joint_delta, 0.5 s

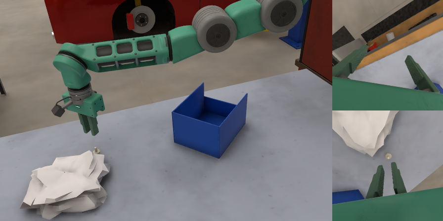R joints 57 36 28 26 145 109 91, 347 -762 79, 0 1 -100, -4 -100 -1, 20. L joints -29 7 51 53 123 144 151, 476 -24 179, 0 0 -100, 0 -100 0, 104. Torso joints 549. Base. Camera 935 -169 686, -72 -40 -56, -44 89 -7

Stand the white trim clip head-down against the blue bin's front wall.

R501514482496508482508500 L500501497500502498502500 B500500500
